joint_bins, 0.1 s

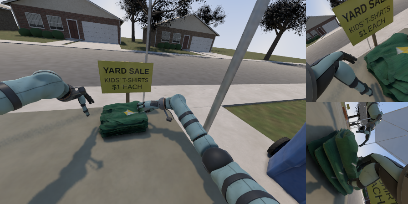R joints 74 35 -8 54 111 -73 -67, 770 -175 74, 58 32 -75, 9 89 44, 35, tips 13 15 105, 18 64 106, 3 62 105. L joints 109 46 -77 62 101 -59 63, 758 83 126, 2 -34 -94, -100 5 -4, 81, tips 12 10 103, 18 -89 104, 3 -89 106. Torso joints 115. Base. Head -19 13. Camera 254 -31 438, 81 -32 -49, -31 -95 10

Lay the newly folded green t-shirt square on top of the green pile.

128 129 128 128 128 127 129 135 128 129 128 128 127 129 128 127 128 128 128 128 128 128 128 128 255 128 128 128 128 128 128 128 128 128 128 128 128 128 128 128
